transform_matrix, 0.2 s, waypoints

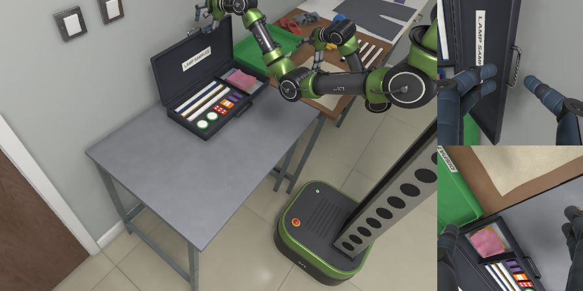R 501 -176 1018, 26 -12 -96, -88 38 -29, 126, tips 0 -75 145, 12 74 146, -12 74 146. L 873 134 1157, 59 5 -81, 80 6 59, 34, tips 0 26 145, 12 -25 147, -12 -25 147. Base. Camera 115 1000 1761, 37 -52 -77, -77 -63 5
right matrix: -0.398 -0.879 0.264 0.501 -0.918 0.380 -0.118 -0.176 0.004 -0.289 -0.957 1.018; gripper: 0.126; thumb: 0.000 -0.075 0.145; index: 0.012 0.074 0.146; middle: -0.012 0.074 0.146
left matrix: -0.075 0.804 0.590 0.873 0.997 0.059 0.047 0.134 0.003 0.592 -0.806 1.157; gripper: 0.034; thumb: 0.000 0.026 0.145; index: 0.012 -0.025 0.147; middle: -0.012 -0.025 0.147
base: 0.000 0.000 0.000

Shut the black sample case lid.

right matrix: -0.441 -0.857 0.268 0.483 -0.897 0.420 -0.135 -0.185 0.003 -0.300 -0.954 1.021
left matrix: -0.045 0.820 0.570 0.896 0.999 0.034 0.029 0.122 0.005 0.571 -0.821 1.155; thumb: 0.000 0.027 0.145
